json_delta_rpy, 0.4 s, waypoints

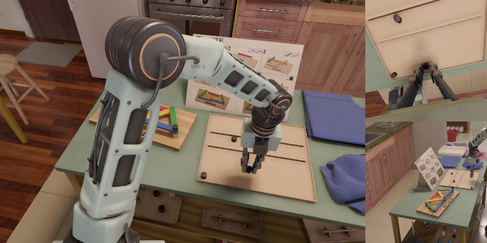R 329 -356 69, 0 0 -100, -18 -98 0, 18. Base. Camera -128 -148 748, 69 0 -72, 0 -100 0

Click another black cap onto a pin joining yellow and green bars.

{"arm": {"position": {"x": 48.5, "y": 58.9, "z": 46.7}, "rotation": {"roll": 0.0, "pitch": 0.1, "yaw": 0.0}, "grip": 0.00}, "base": {"forward": -0.1, "left": 0.0, "turn_left": 0.0}}
